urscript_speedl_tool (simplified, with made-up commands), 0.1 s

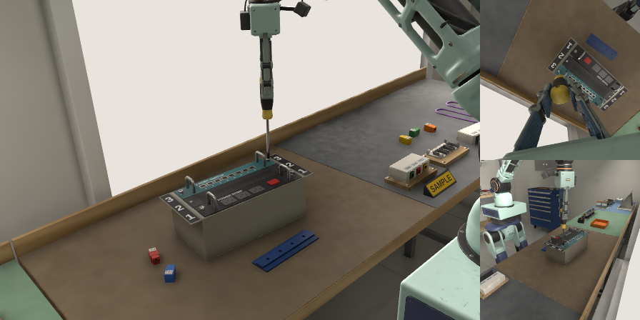R 38 346 1073, -1 100 -1, -2 -1 -100, 31. Base. Camera 639, -3 44 90, 100 6 0

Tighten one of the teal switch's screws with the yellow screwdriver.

speedl(in_tool([0.000, 0.011, 0.000, 0.03, -0.02, 2.19]), a=5)
rq_move(255)
set_base([0.000, 0.000, 0.00])
